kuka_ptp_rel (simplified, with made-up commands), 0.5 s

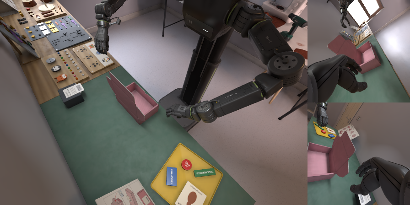R joints 72 62 -76 93 -82 44 157, 582 -251 1081, 12 12 -99, 69 70 17, 31, tips 12 17 105, 18 61 105, 4 60 105, -10 61 102, -23 63 91. L joints 92 59 -128 89 -23 32 88, 499 250 955, 6 -17 -98, -34 92 -18, 30, tips 13 -18 105, 18 -61 105, 3 -61 105, -10 -61 102, -23 -63 92. Torso joints 837. Base. Camera 846 465 1629, -38 -42 -83, -77 63 4

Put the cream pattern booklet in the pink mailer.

R: PTP_REL {A1 0.31, A2 -0.85, A3 -0.21, A4 -0.56, A5 -0.53, A6 0.25, A7 0.54}
R: GRIP(31.2)
L: PTP_REL {A1 -0.78, A2 -0.24, A3 0.62, A4 -1.33, A5 0.67, A6 0.94, A7 -0.76}
SET_base({forward 15.7, left 22.6, turn_left -0.99})
